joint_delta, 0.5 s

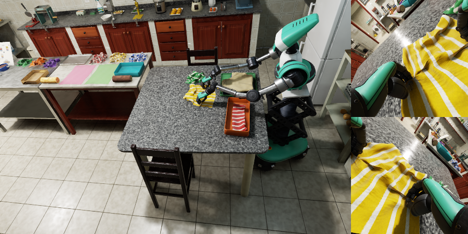R joints 60 9 -39 55 18 -61 28, 706 -103 792, 2 0 -100, 100 2 2, 1, tips 17 46 118, 20 61 123, 4 64 123, -13 65 122, -27 67 109. L joints 63 9 -43 51 23 -57 26, 716 102 793, 3 0 -100, -100 6 -3, 0, tips 17 -48 117, 21 -61 123, 4 -63 123, -13 -66 122, -27 -68 109. Torso joints 224. Base. Camera 458 1674 2109, 24 -70 -68, -97 -20 -13

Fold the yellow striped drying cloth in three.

R489503497505490517507522t498482506i501505502m500502502r500500500l500500500 L492502497502490515506526t498520507i500493503m500497502r500501500l500501500 B500500500
